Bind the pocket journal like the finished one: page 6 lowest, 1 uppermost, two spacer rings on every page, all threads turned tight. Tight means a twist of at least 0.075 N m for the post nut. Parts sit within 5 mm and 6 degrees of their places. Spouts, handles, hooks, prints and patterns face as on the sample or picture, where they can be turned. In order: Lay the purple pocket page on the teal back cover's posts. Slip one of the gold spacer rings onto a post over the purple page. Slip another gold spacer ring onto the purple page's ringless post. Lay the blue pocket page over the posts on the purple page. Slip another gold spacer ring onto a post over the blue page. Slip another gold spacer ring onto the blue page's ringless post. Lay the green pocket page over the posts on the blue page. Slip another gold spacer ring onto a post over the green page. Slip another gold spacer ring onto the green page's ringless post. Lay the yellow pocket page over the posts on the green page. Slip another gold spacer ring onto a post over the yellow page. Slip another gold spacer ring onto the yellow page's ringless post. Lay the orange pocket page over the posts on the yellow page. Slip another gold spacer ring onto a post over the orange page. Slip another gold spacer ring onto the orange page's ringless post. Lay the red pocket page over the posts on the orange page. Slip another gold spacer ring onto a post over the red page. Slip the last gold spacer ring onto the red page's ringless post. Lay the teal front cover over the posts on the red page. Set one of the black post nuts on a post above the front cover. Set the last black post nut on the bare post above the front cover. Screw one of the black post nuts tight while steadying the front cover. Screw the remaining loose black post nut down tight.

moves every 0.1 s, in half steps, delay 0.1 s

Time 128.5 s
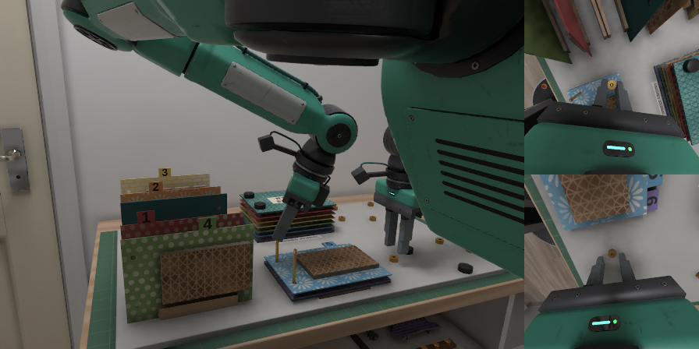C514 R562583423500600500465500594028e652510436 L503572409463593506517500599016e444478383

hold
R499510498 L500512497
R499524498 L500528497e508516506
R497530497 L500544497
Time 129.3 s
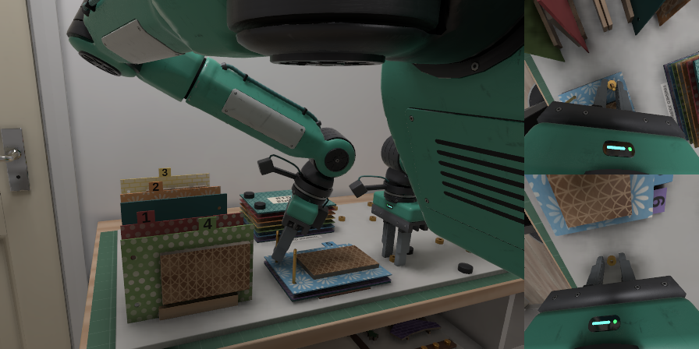C514 R562589423500600500465500594028e651513436 L503583409463593506517500599016e444488384

hold
hold
R499500498500500500484 L499498498500500500512
hold
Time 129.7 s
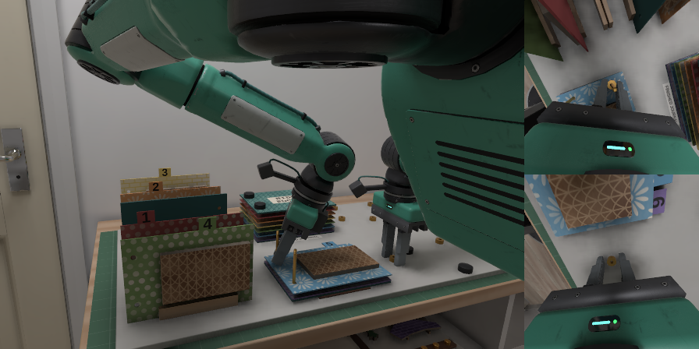C514 R562589423500600500465500594026e651514436 L503584409463593506517500599016e444489383

hold
hold
L500496497
L500484497
R500498497 L502466499
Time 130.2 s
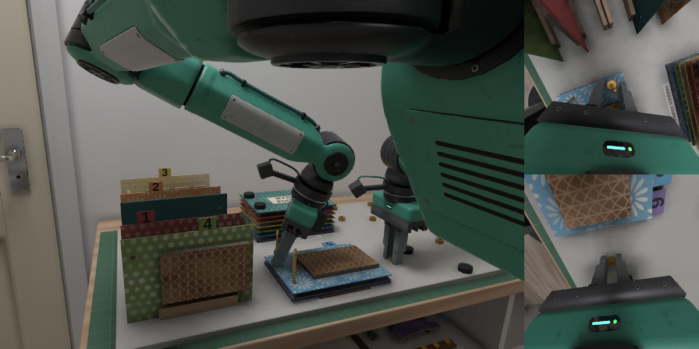C514 R562589423500600500465500594016e651514436 L503583409463593506517500599028e444489383

R500486497 L502440499499498493500
R499472496 L502420496498498486500
R485458489500510500500 L499414493499498480500e452450460
R470454478499520498500 L495420488498498476500e448454452
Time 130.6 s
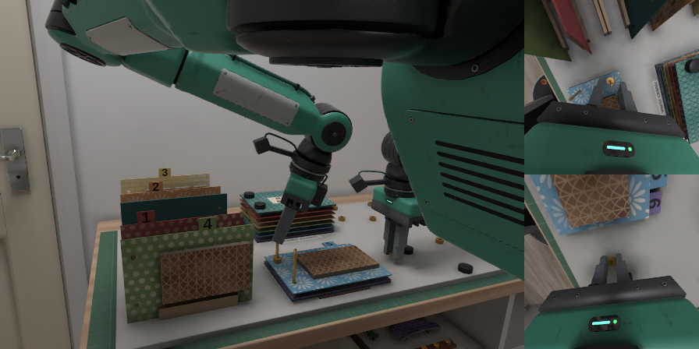C514 R561585423500600500468500595016e651512436 L503568409471596505516500599028e437480378

R453452467500528500500 L483418483498496473500
R443458462502534499500 L469414476496496474500
R438460459502538499500 L460410472496496474500
R435464456499540498500 L454412468496498474500
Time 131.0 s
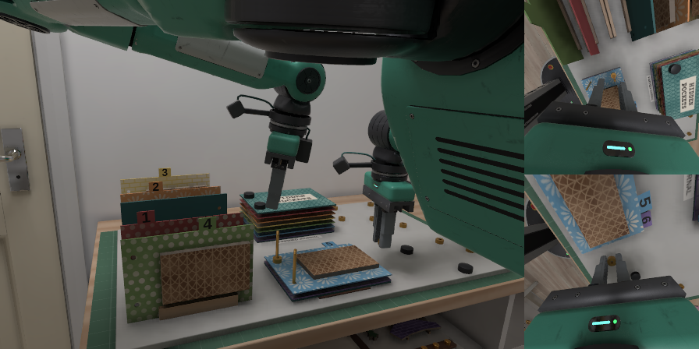C514 R551577417500600500487500599016e643512438 L499553406487599503513499599028e427474367

R435468456500538500500 L450414464498496476500
R435468456500538500500 L447416464498496476500e443482388
R435470456500538500500 L446420462496496474500e452484386
R435472456500538500500 L443422462496498474500
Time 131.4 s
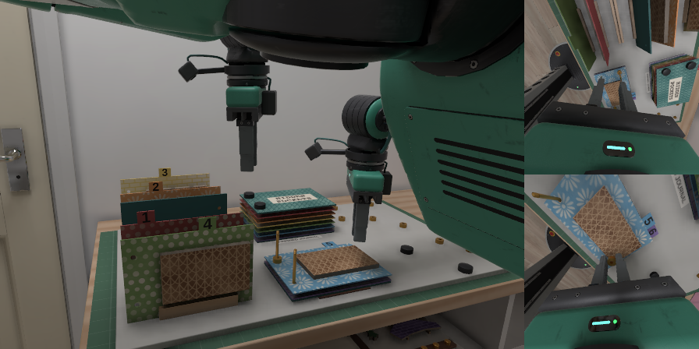C514 R537570408500600500515500599016e626515440 L488535399506600501510498599028e413469345

R435472456500538500500 L443420462496498474500
R437474454500538500500 L445424463496496474500
R434478454500540500500 L452430465496496474500
R435482456500538500500 L458440470498496476500
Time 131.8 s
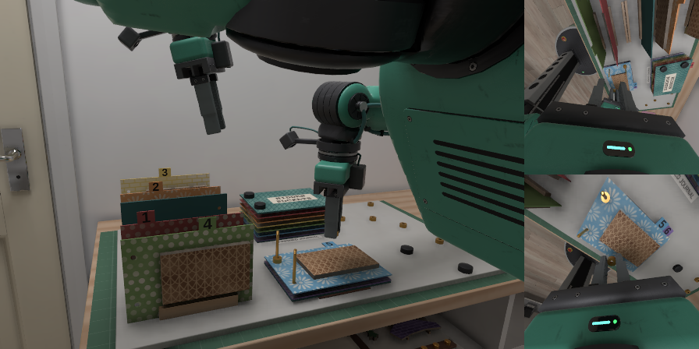C514 R521564398500600500545500589016e605518438 L474518391527596499508499600028e405470316

R442492460500536500500 L473456478499498480500
R453502467501530502500 L485472486498498486500
R472512479501520502500 L498486494
R489516491 L502494499499500498500
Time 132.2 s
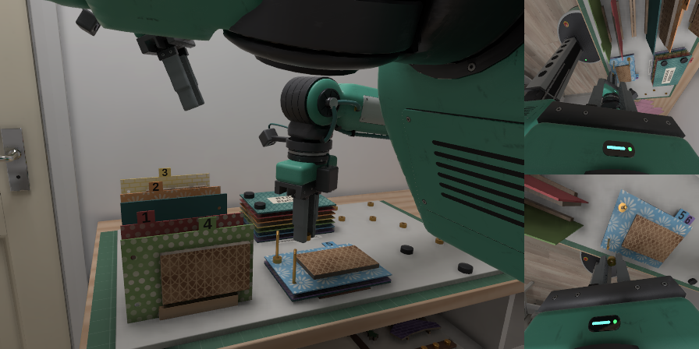C514 R511564391500600500562500579016e594520434 L470512387537593499506499600028e404471309

R500512497
hold
R503498497500500500500
R502498499
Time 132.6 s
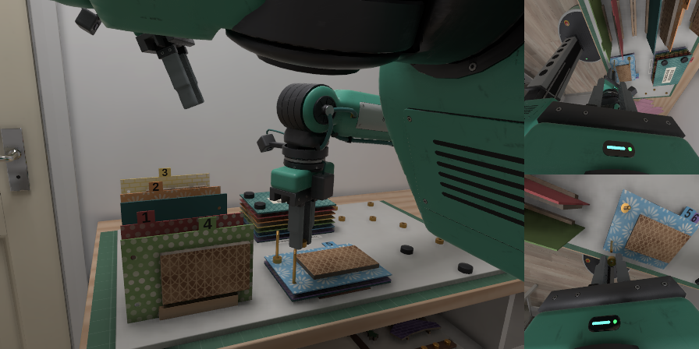C514 R510566391500600500563500577016e592521433 L470511388538593498506500600028e404471308

hold
hold
R506498500 L506498500
L507498499
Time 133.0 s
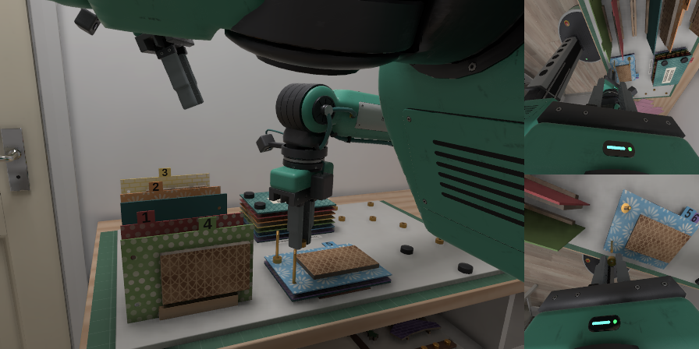C514 R510566391500600500563500577016e592521433 L470511388537593498506500600028e404471308

hold
L504498499
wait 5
R501500502
R500502503
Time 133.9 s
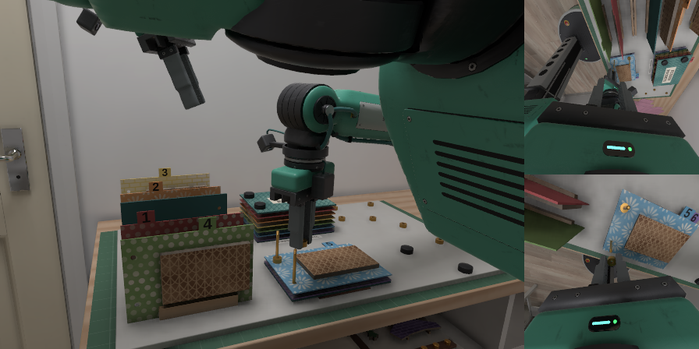C514 R511566391500600500563500577016e593521433 L470511388537593498506500600028e404471309

R495502504
R494504505
R494504505
R495504507
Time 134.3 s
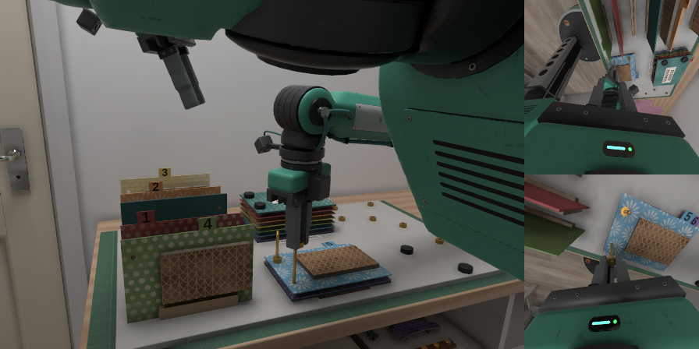C514 R509567392500600500563500577016e592521433 L470512388537593498506500600028e404471309

R495506504
R498508501
R502510499
R503510500
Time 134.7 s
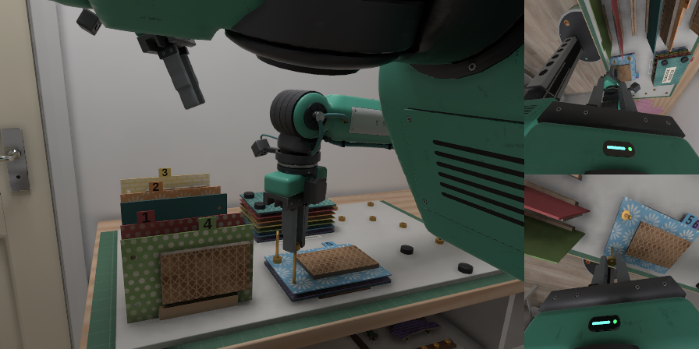C514 R508569393500600500563500577016e592522433 L470512388537593498506500600028e404471309

R503510500
R503510500
R502510499
R502498499
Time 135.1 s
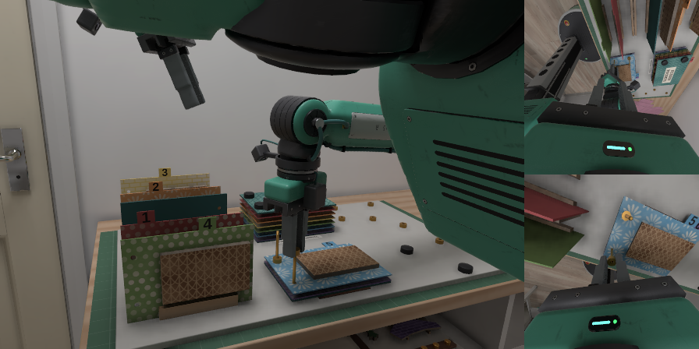C514 R508571393500600500563500577016e592523432 L470511388537593498506500600028e404471309

hold
hold
hold
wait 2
R504498499
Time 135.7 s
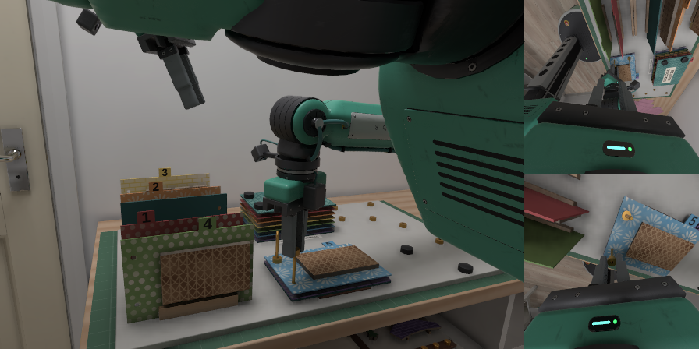C514 R508571393500600500563500577016e592523432 L470511388537593498506500600028e404471309

hold
R503500497
R503500497
hold
R503500497
R503502497
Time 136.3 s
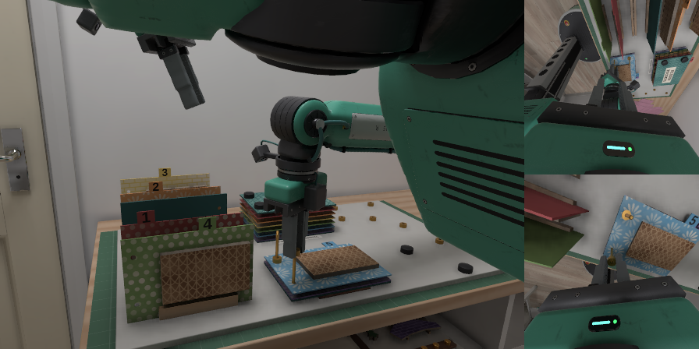C514 R508571393500600500563500577016e592523432 L470511388537593498506500600028e404471309

R503504497
R503504500
R503504500
hold
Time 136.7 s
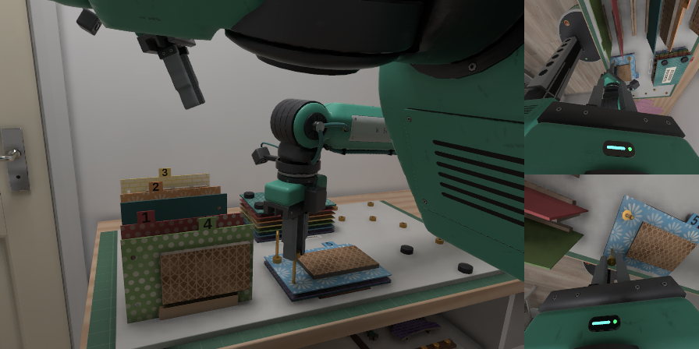C514 R508572393500600500563500577016e592523432 L470511388537593498506500600028e404471309

hold
hold
R502512499
R502528499
R503542497
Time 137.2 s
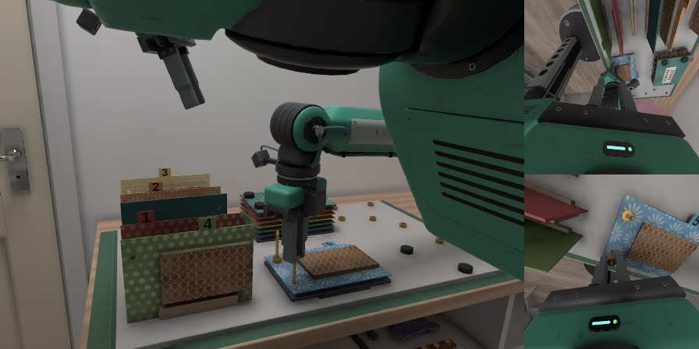C514 R508575393500600500563500577016e593525432 L470511388537593498506500600028e404471309

R502548499
R503540500
R502526499500502500512
hold
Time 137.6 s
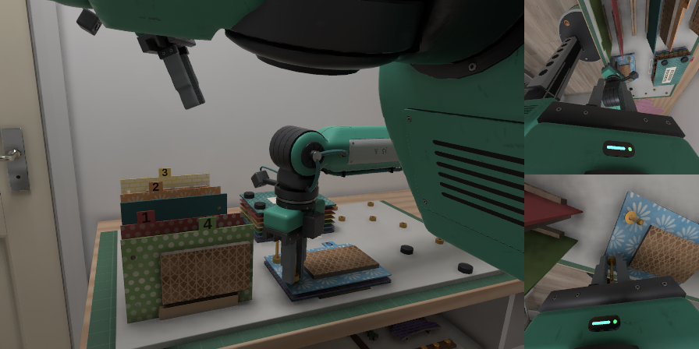C514 R508583393500600500563500577019e593528430 L470511388537593498506500600028e404471309

R502502499
hold
R503496500
R504482499
R504466499
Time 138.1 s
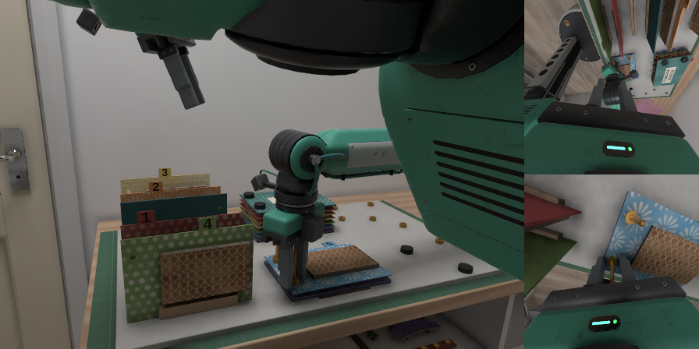C514 R508583393500600500564500577028e593528430 L470512388537593498506500600028e404471309

R502446499
R502436499
R502442499500498503500
R502460499500496506500
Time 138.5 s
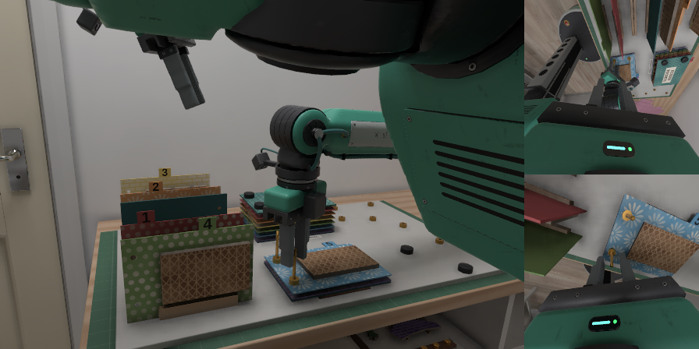C514 R508572393499600500564500577028e592523432 L470511388537593498506500600028e404471309

R500474500502488511500
R497480500504482520500
R496480498505478527500
R496480498505476530503
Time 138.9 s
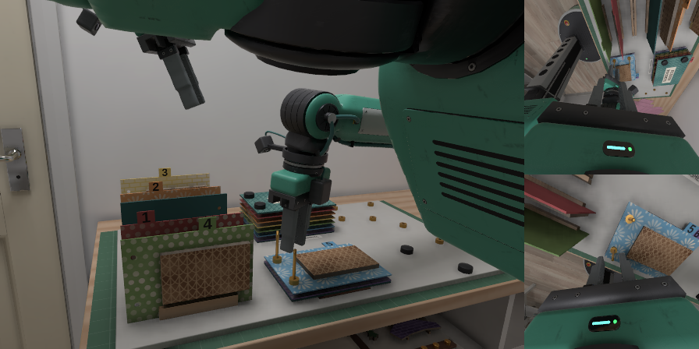C514 R507567393487599502554506584028e597522434 L470512388537593498506500600028e404471309

R494480500506476532500
R493480498505476530500
R495480497505476530500
R495478497505474530500
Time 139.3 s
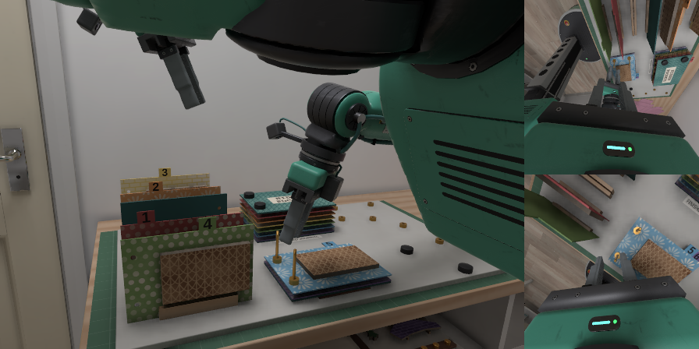C514 R506564393468595502539511591031e603522436 L470511388537593498506500600028e404471309

R495478497505476530500
R495478497505476530500
R495478494503476531500
R495478494505476530500
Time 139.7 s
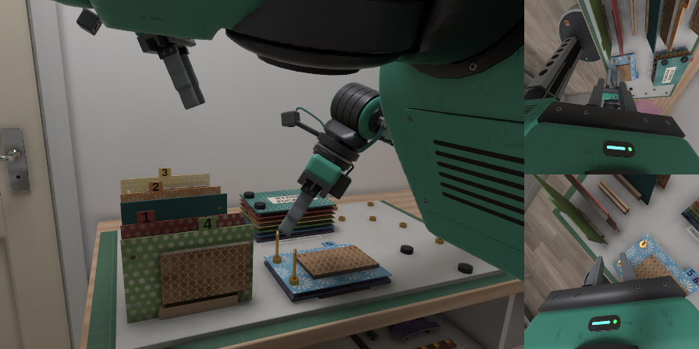C514 R504559392449586498519514597031e613523437 L470511388537593498506500600028e404471309

R493482492505476530500
R491488489505474530500
R490498488506474532500
R491504489506476532500e539514493
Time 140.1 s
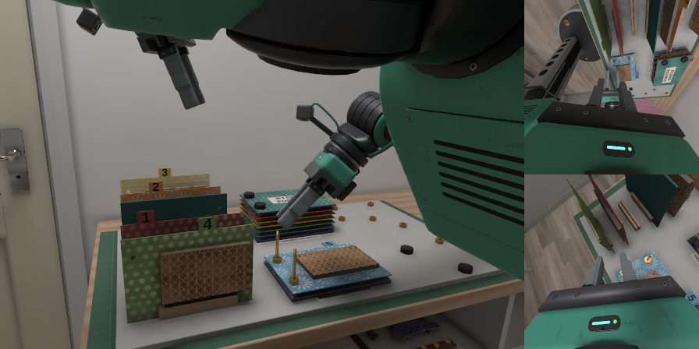C514 R502557391433573490498512599031e622526436 L470511388537593498506500600028e404471309

R492508488503476531500
R491506489503476531500
R491506489505476530500
R491504489505478530500
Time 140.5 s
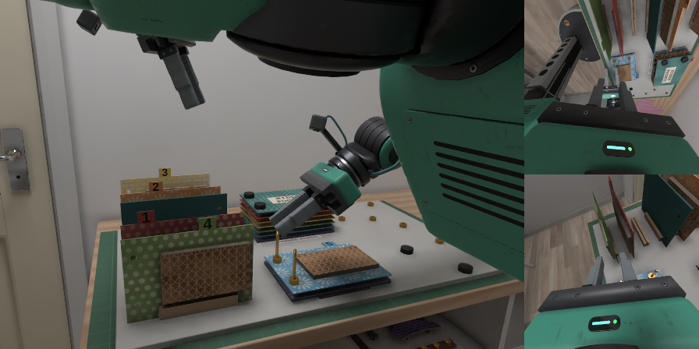C514 R499559388420556478476504597031e630529434 L470511388537593498506500600028e404471309

R488504489504480526500
R489506491503484519500
R487506491
R488506492
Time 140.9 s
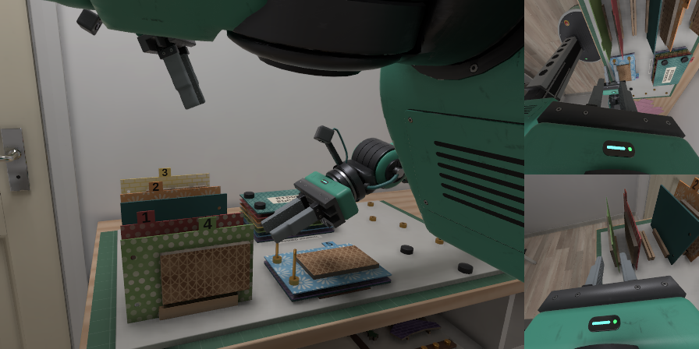C514 R496560387416546470465498594031e630528434 L470511388537593498506500600028e404471309

R492502494
hold
hold
hold
hold
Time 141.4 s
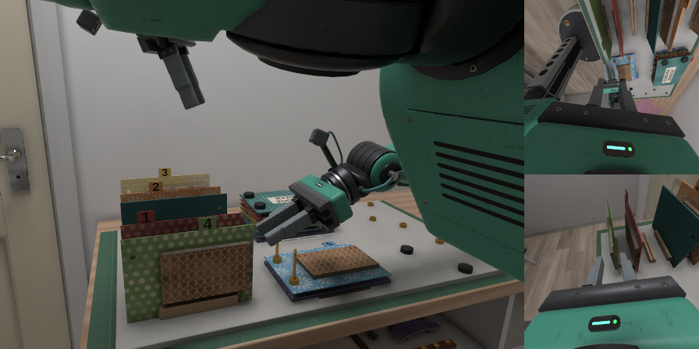C514 R495561386416546470465498594031e629529434 L470511388537593498506500600028e404471309

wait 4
R503498497
hold
R503500497
R503500497
hold
R500498497
R490502495501500502500e486496502
R479510491e473502499
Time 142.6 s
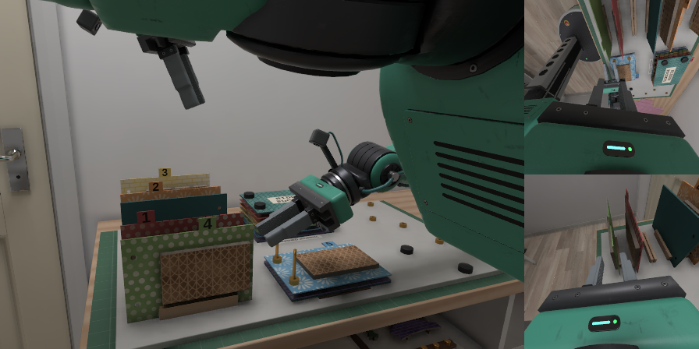C514 R495561386416546470465498594031e628529434 L470511388537593498506500600028e404471309

R465518488501500502500e462516493
R457522484501500502500
R456522483
R463520485503500500500
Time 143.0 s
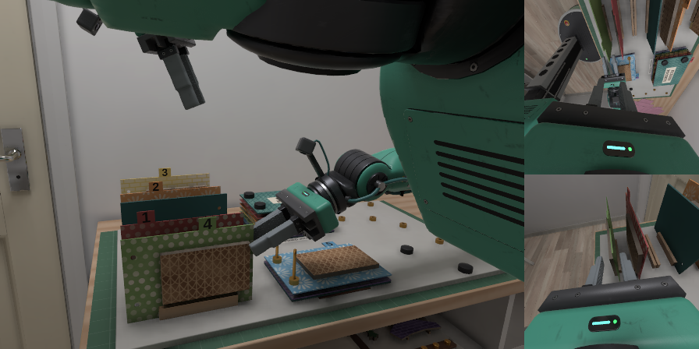C514 R488564384416545470465497594031e621533432 L470512388537593498506500600028e404471309

R474514488
R483508493
hold
R500498497
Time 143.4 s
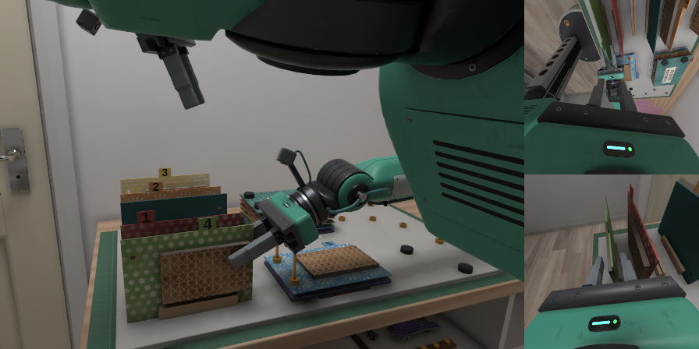C514 R482568382416546471465496594031e615536430 L470511388537593498506500600028e404471309

hold
R503498497500500500477
hold
hold
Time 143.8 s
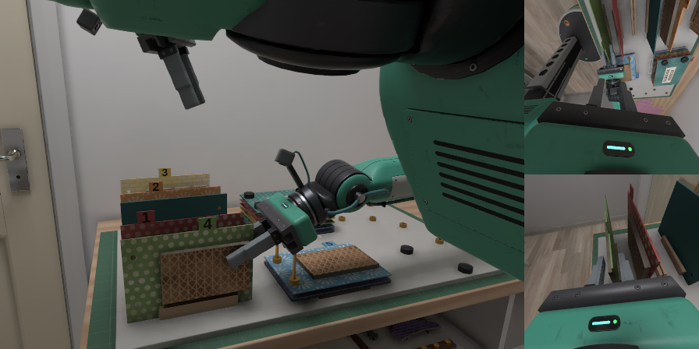C514 R481568382416546471465496594014e615537429 L470511388537593498506500600028e404471309

hold
hold
R502498499498500501497
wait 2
R503488497
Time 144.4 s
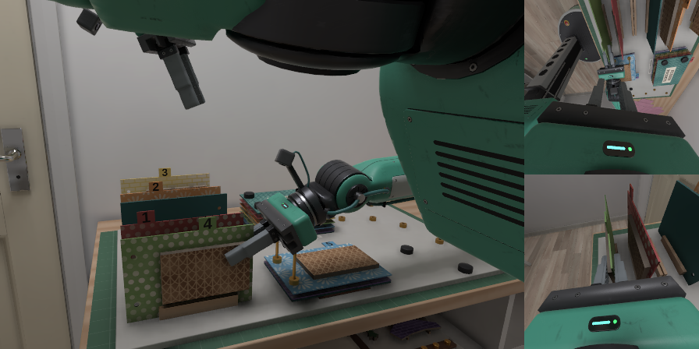C514 R481568382416545471465496594011e615537429 L470511388537593498506500600028e404471309

R503476497
R503462497
R505450496e495474515
R510434499
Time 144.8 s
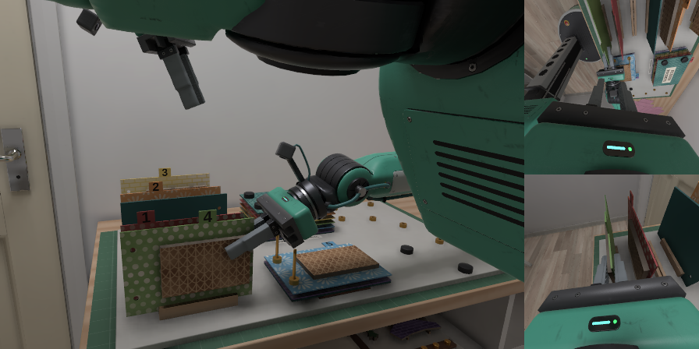C514 R481563381416545471465496594011e614534431 L470512388537593498506500600028e404471309

R517422501
R527428503499500498500
R535442507495500497500
R545456512483500493500e538452525
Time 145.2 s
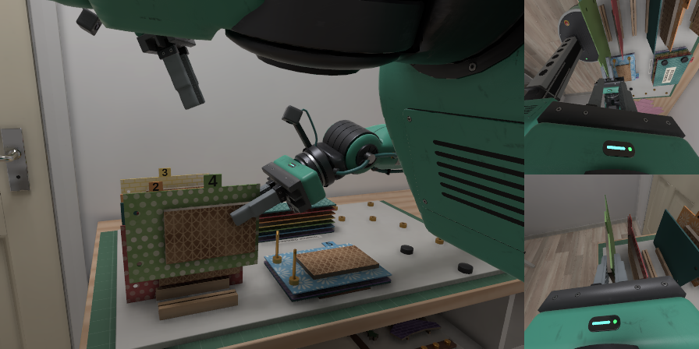C514 R484550382416546471466497594011e616529434 L470512388537593498506500600028e404471309

R554470514472500489500e548446525
R558482516467502486500e555450521
R560490517466502485500
R560498517464500486500
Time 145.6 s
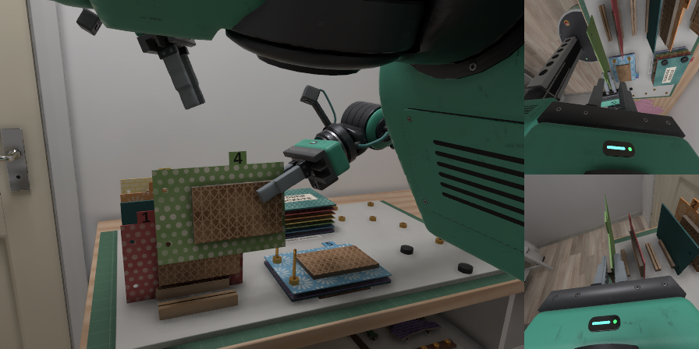C514 R496543385419546463467518593011e629517439 L470512388537593498506500600028e404471309

R560502520464500486500
R558506524464502486500
R556508525466502485500 L504500499
R553512528466502485500 L511508501
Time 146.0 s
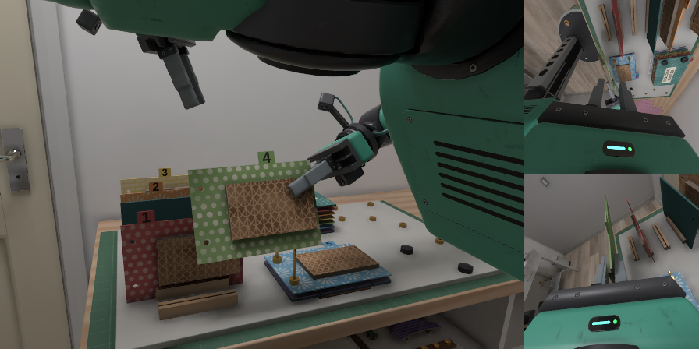C514 R508544390423543452471544585011e642517437 L470511388537593498506500600028e404471309

R550512528464500486500 L520522504500498503500
R549516532463500485500 L536544511500496503500
R547516533463502485500 L550562515500496503500
R546518535464502486500 L558574518500496503500
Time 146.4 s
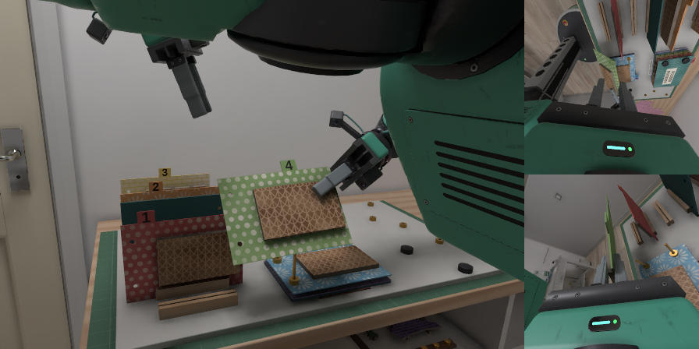C514 R517547395427538443477565573011e650522433 L474516389536593499505500600028e404472312

R543520534466502485500 L562578520501494504500
R541522536466500485500 L564580519e512514569
R540522537466502485500 L561578519501496502500e515514569
R540524537464502486500 L558578518500494503500
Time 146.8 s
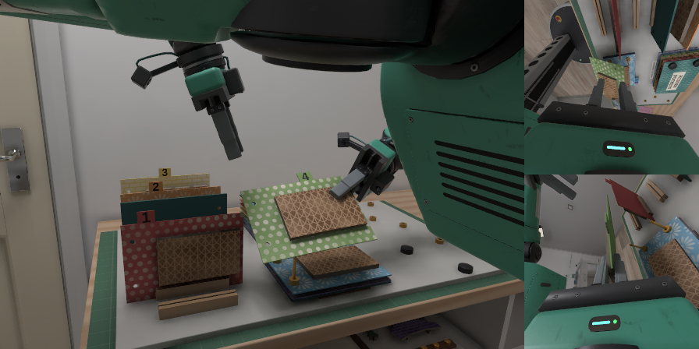C514 R526551403430530435486583554011e656526428 L486533393534594499502500600028e406475324

R537522537464502486500 L560576517501494504500
R537522540466500485500 L554568517501494504500
R538524538466500485500 L544556515
R537522540466502485500 L531540508501496502500
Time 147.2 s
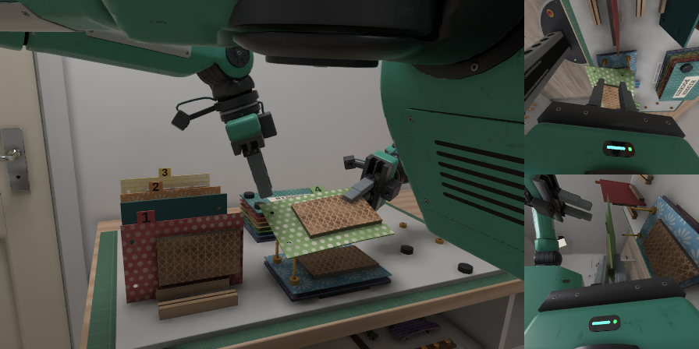C514 R535557412432519429497596528011e660530425 L499550397532595501497500600028e411481341

R534520537467502486500 L520524504
R528516529474502488500 L508508501501498502500
R521512519479500491500e496500501
R511506509
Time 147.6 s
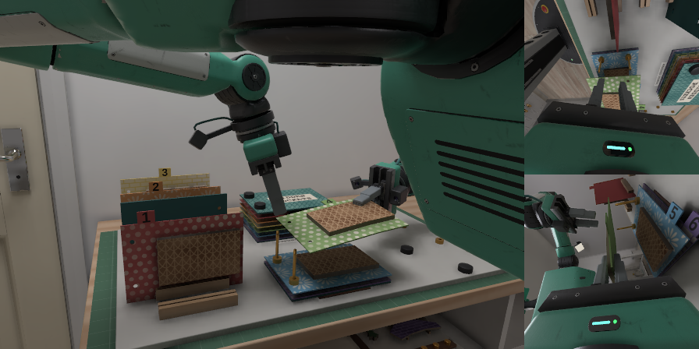C514 R541561419432510427506600508011e661531423 L503555399531595501496500600028e412483344

hold
hold
hold
L502498499
hold
